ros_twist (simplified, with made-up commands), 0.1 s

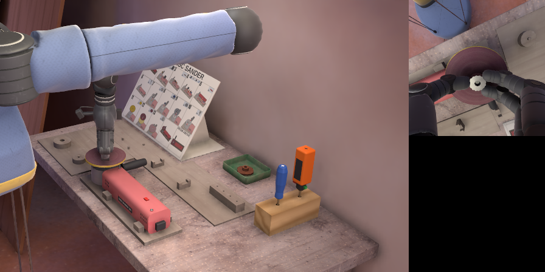R 507 21 103, 1 4 -100, 61 79 4, 19, tips 0 -23 158, 15 19 160, -15 19 160. Base. Camera -508 -1361 1026, 65 62 -45, 71 -71 5

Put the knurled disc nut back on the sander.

twist: {linear: {x: 0.000, y: 0.000, z: 0.000}, angular: {x: 0.00, y: 0.00, z: 0.00}}
gripper: {position: 0.020}
thumb: {thumb_x: 0.000, thumb_y: -0.021, thumb_z: -0.001}
index: {index_x: 0.000, index_y: 0.021, index_z: 0.000}
middle: {middle_x: 0.000, middle_y: 0.020, middle_z: 0.000}
cmd_vel: {linear: {x: 0.000, y: 0.000}, angular: {z: 0.00}}
